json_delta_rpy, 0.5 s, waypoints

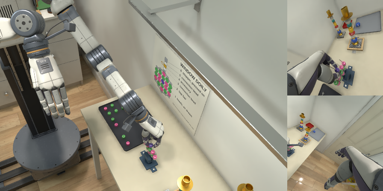R 618 91 494, 0 0 -100, 100 0 0, 96, tips 15 -12 123, 21 106 124, 4 106 125, -13 107 122, -28 104 102. L 702 387 147, 6 -6 -100, -70 -71 0, 8, tips 16 -30 125, 15 -62 126, 6 -45 63, -10 -43 56, -22 -41 51. Camera 1181 33 1095, -57 35 -74, 47 88 6

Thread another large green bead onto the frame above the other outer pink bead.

{"right": {"position": {"x": -0.1, "y": 0.0, "z": 0.1}}, "left": {"position": {"x": -18.1, "y": -5.6, "z": 84.8}, "rotation": {"roll": 0.2, "pitch": 0.1, "yaw": -0.2}, "grip": 0.14, "thumb": {"thumb_x": -0.5, "thumb_y": 3.6, "thumb_z": -0.1}, "index": {"index_x": -0.1, "index_y": -4.6, "index_z": -0.1}, "middle": {"middle_x": 0.0, "middle_y": 0.8, "middle_z": 8.1}, "ring": {"ring_x": 0.1, "ring_y": 2.4, "ring_z": 6.2}, "little": {"little_x": 0.8, "little_y": 1.9, "little_z": 6.9}}}
